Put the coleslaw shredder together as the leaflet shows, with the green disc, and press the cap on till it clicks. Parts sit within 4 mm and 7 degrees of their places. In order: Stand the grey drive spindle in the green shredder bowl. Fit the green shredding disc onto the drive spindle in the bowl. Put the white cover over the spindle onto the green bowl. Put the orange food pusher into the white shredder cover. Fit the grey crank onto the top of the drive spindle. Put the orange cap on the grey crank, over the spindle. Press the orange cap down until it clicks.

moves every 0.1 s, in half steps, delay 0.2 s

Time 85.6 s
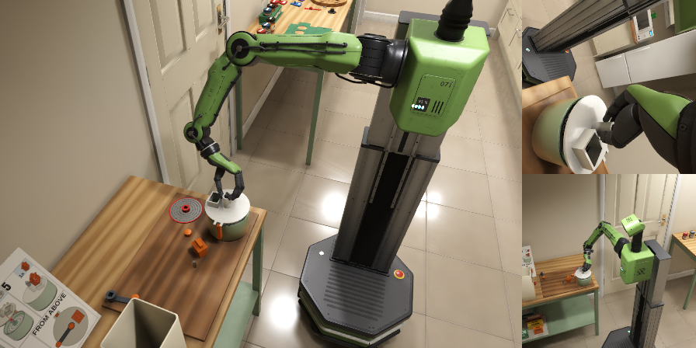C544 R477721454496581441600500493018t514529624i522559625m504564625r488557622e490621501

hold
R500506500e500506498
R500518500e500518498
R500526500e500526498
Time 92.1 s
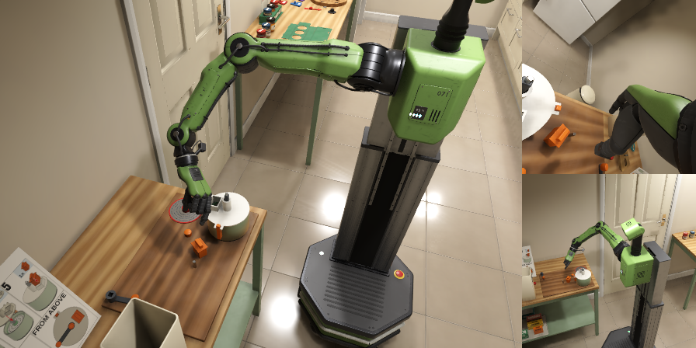C544 R456708423476590464570490429043t515507624i515587626m506544574r490540566e488621495

R502500500
R500504500
R500518500e500516500
R500534500e500532500
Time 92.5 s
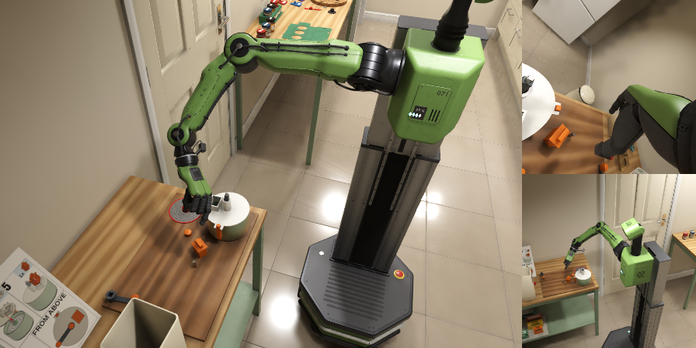C544 R456708423476590463570490429043t515507624i515587626m506544574r490540566e488622495

R500548500e500544502
R500556498e500548502
R500554498e500548502
R498552498e500546502
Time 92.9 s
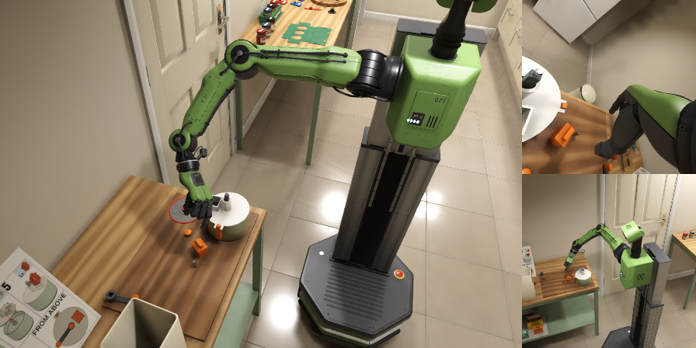C544 R456715423476590463570490429043t515507624i515587626m506544574r490540566e488628496

R498548498e500546502
R498548498e500544500
R497544496e500542498
R497534496e499540496
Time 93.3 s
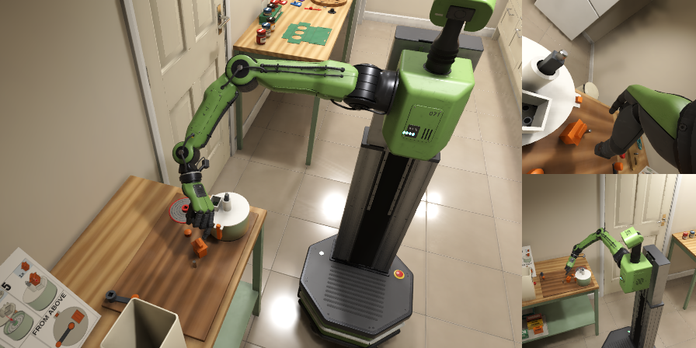C544 R456726424475590463570491429043t515507624i515587626m506544574r490540566e488639496

R498516498
hold
hold
hold
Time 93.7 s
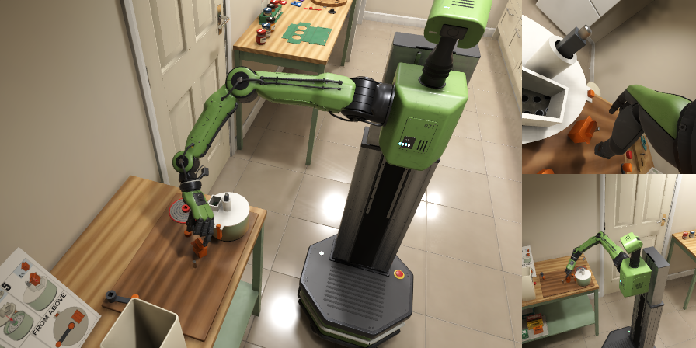C544 R456733423476590463570490429043t515507624i515587626m506544574r490540566e488647495

R502502500
Rt500502500
R502520500501506508500t500505500i501496500
R506544499501514518500
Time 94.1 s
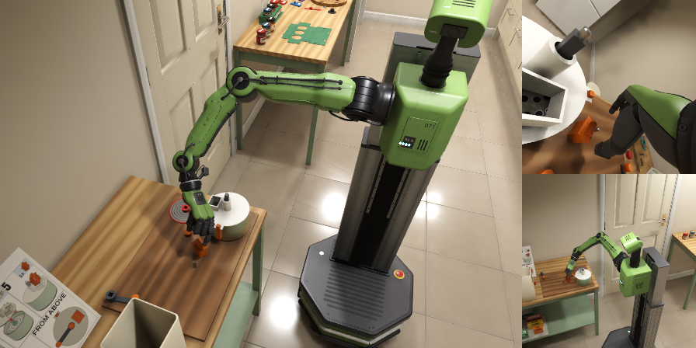C544 R456733423476590463570490429043t515507624i515587626m506544574r490540566e488646495

R508550501500516520500t500504500
R507538505501512516500t500504500i500496500
R503520504502506510500i500495500
R502508502501502504500t500503500
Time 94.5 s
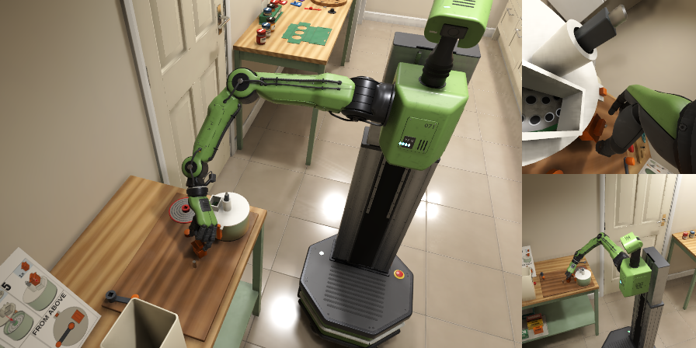C544 R457740423464587466565497424037t515511624i515583626m506544574r490540566e489649498

Rt500503500i500495500
Rt500504500i500495500
Rt500504500i500495500
Rt500504500i500494500
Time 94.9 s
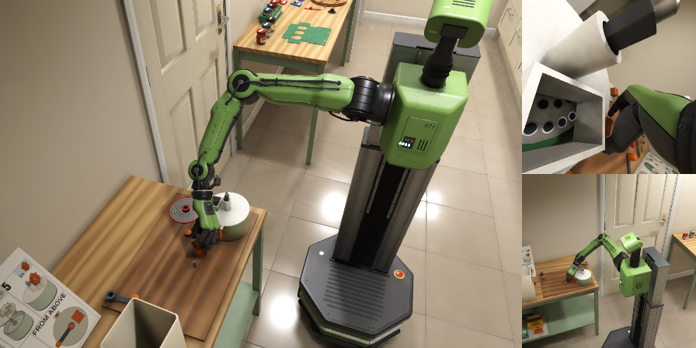C544 R457743424460585468563500422030t515515624i515578626m506544574r490540566e489651500

Rt500504500i500494500
Rt500504500i500494500
Rt500504500i500499500
Rt500505500
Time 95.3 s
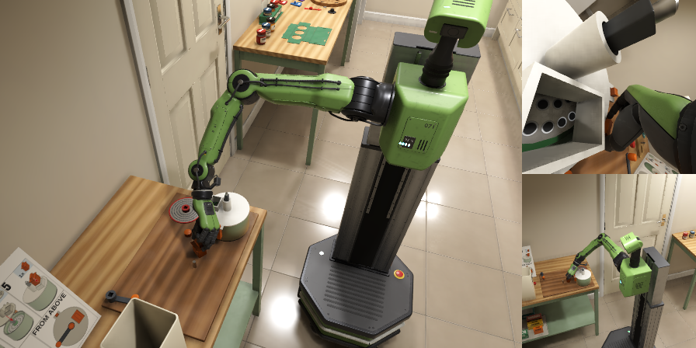C544 R457743424460586467563500422023t515519624i515572626m506543574r490540566e489651500

Rt500505500
Rt500503499i500494499
Rt501507499i501489498m500500497r500500498
Rt501506498r500500497
Rt501507498m500500497
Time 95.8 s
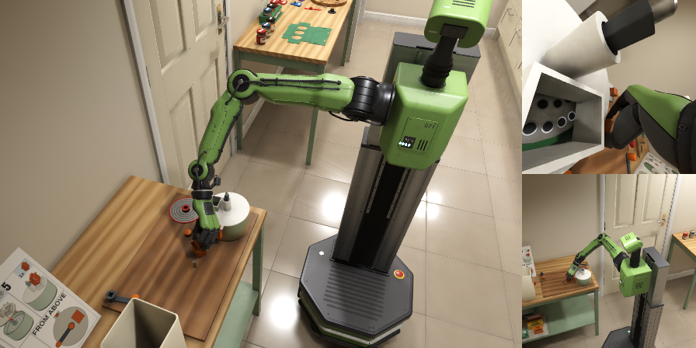C544 R457743424460586467563500422018t515524625i515571626m506543574r490540566e489651499

Rt501508498i501492498m500500497r500500497
Rm500500497r500500497
Rt500507499m500500497
R500500500m500500497r500500497
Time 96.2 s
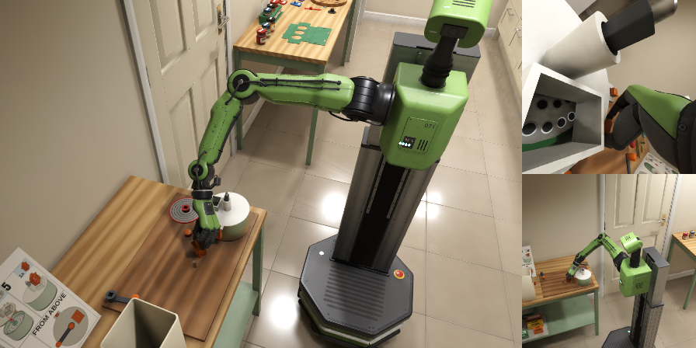C544 R457743424460586467563500422016t515524624i515568625m506544570r490540563e489651500

R500494500
R500482500m500500497r500501497e500482500
R500466500e500468500
R502452500e500456498
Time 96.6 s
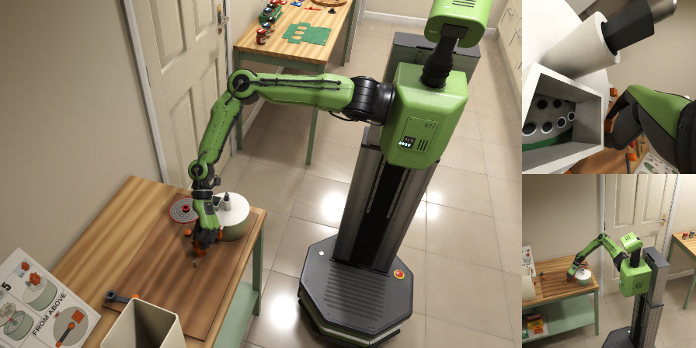C544 R457743424460586467563500422016t515524624i515568625m506544567r490540559e489650500

R502444500m500501499r500501499e499450496
R502444502e499452496
R503448504e500454498
R503452504e500456500
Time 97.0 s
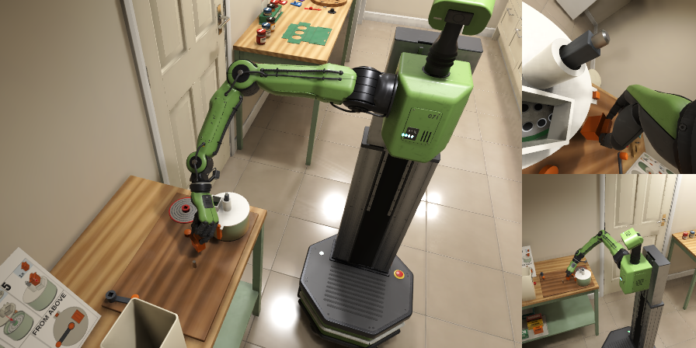C544 R457733423460586467563500422016t515524624i515568625m506544565r490542557e489641499

R503452504e500458500
R503450504e500456500
R503456504e500458502
R503470504e501468506
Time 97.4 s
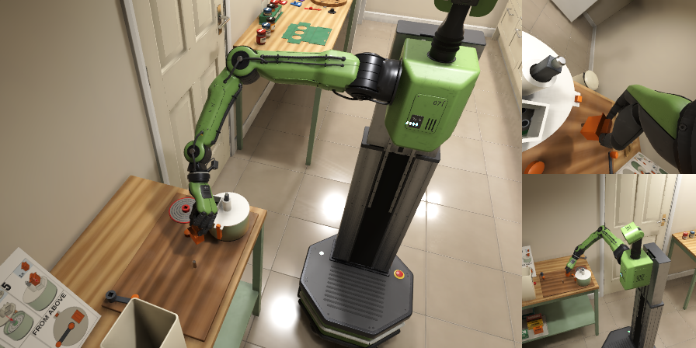C544 R456723423461586467563500423017t515524624i515568625m506545564r490542557e489631499

R504486501
hold
hold
hold
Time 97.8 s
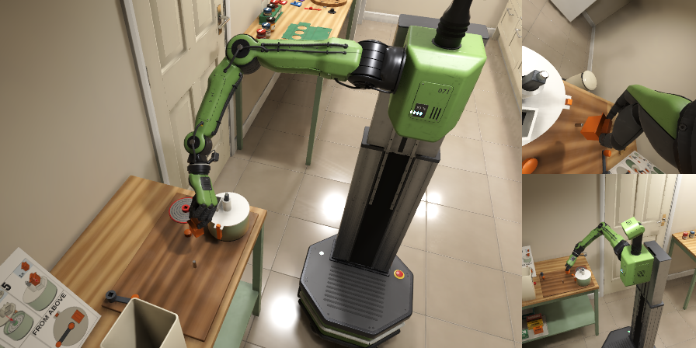C544 R457717424460585467563500422017t515524624i515568625m506545564r490542557e489625500

R500498500
B500500499
B500500491
B500500475
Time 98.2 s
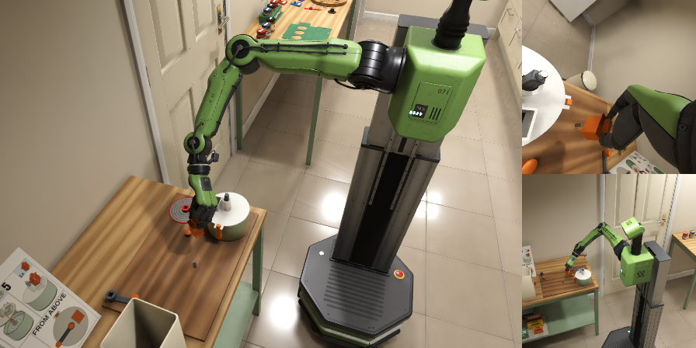C544 R457717424460586467563500422017t515524624i515568625m506545564r490542557e489625499

R498500502 B500500457
B500500443
R499500506 B500500436
B500500433
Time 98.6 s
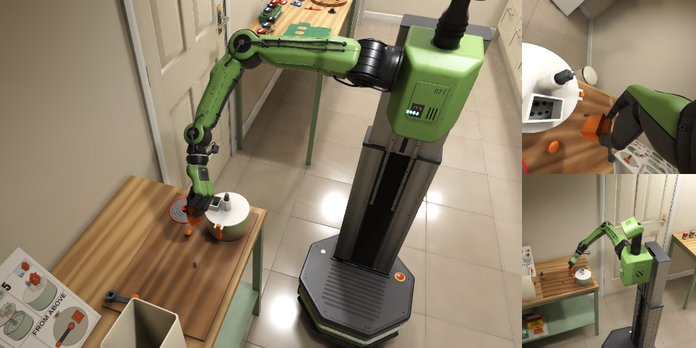C544 R452717438457586471556500417017t515524624i515568625m506545564r490542557e490625508

B500500436
B500500444
R502498498 B500500458
B500500474
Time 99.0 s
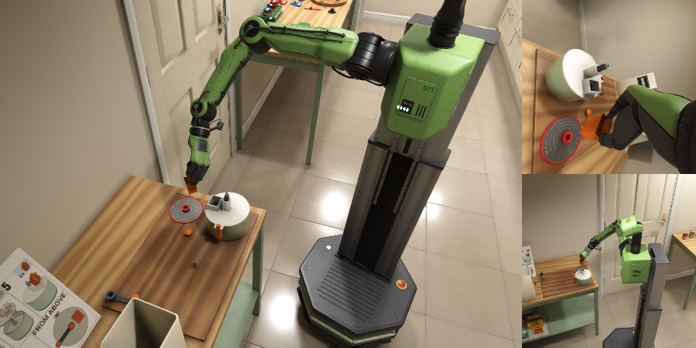C544 R446717472452586480539500408017t515524624i515568625m506545564r490542557e497625532

R501498496
R501498494
hold
hold
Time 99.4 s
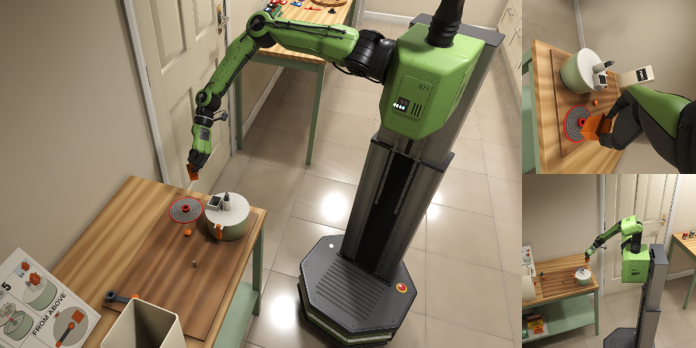C544 R446717483451586483532500405017t515524624i515568625m506545564r490542557e502625543

hold
R508494468502514498500
R518486434504528497500
R528478422504532497500t500508498i501491498r500501500
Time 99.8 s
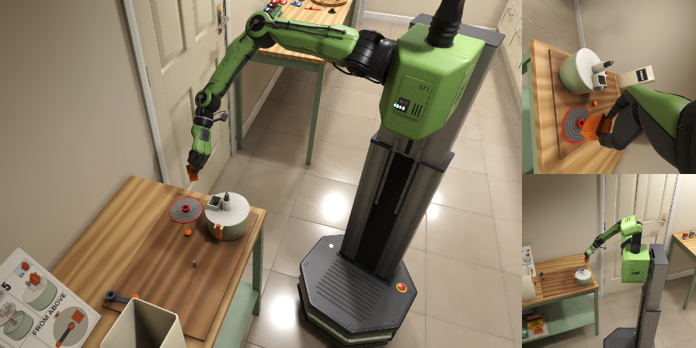C544 R446717482451586484531500405017t515524624i515568625m506545564r490542557e502625542

R533472427502532500500t500507499
R539468434500534500500
R542464443498534500500i501492498
R545462449498532502500m500500499
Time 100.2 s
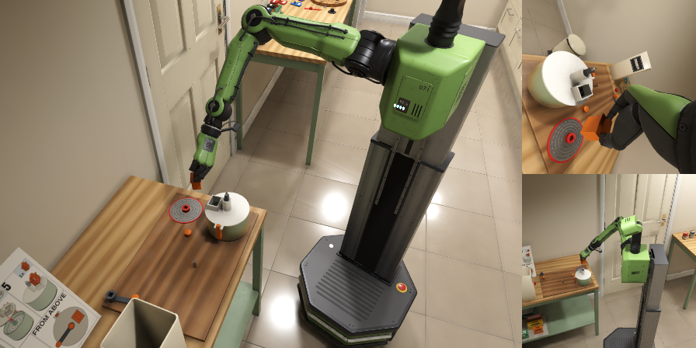C544 R452712466450587498508502400017t514524624i515567625m506545564r490543557e499618537

R549460454497532505500t501510498i501491498
R550460462495530505500t501512497i501489497
R546466473495526505500t501513497i501487497r500500499
R530478486496516503500t501514497i502485496
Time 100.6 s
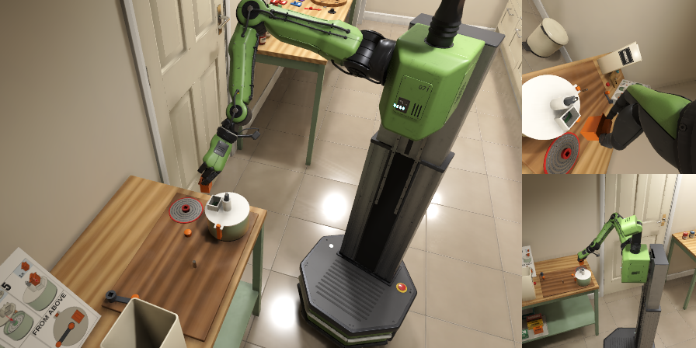C544 R462704456449586508483500401017t514524624i515567625m506545563r490543557e495609527

Rt501516496i502483495
Rt501514497i502485496
Rt501508498i502490497m500501499
Rt501506499i502492498m500501500
